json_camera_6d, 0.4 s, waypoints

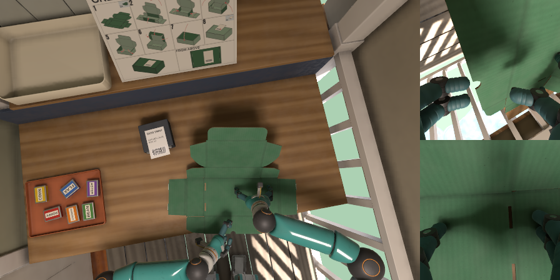R 175 203 1052, 1 -23 97, 100 1 -1, 115, tips 0 -66 146, 12 62 147, -12 69 146. L 77 358 1021, 50 -24 83, 10 -94 -33, 45, tips 0 32 130, 12 -31 130, -12 -31 130. Base. Camera 1089, 1 -14 -99
{"right": {"position": [0.175, 0.203, 1.052], "rotation": [0.003, -0.974, -0.227, 1.000, 0.006, -0.012], "gripper": 0.115, "thumb": [0.000, -0.066, 0.146], "index": [0.012, 0.062, 0.147], "middle": [-0.012, 0.069, 0.146]}, "left": {"position": [0.077, 0.358, 1.021], "rotation": [-0.860, -0.246, 0.447, 0.100, -0.940, -0.326], "gripper": 0.045, "thumb": [0.000, 0.032, 0.130], "index": [0.012, -0.031, 0.130], "middle": [-0.012, -0.031, 0.130]}, "base": [0.000, 0.000, 0.000]}

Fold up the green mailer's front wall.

{"right": {"position": [0.178, 0.206, 1.064], "rotation": [0.007, -0.975, -0.222, 1.000, 0.008, -0.004], "gripper": 0.099, "thumb": [0.000, -0.063, 0.147], "index": [0.012, 0.061, 0.148], "middle": [-0.012, 0.063, 0.148]}, "left": {"position": [0.078, 0.360, 1.057], "rotation": [-0.861, -0.245, 0.447, 0.100, -0.941, -0.323], "gripper": 0.045, "thumb": [0.000, 0.031, 0.130], "index": [0.012, -0.031, 0.130], "middle": [-0.012, -0.031, 0.130]}, "base": [0.000, 0.000, -0.001]}
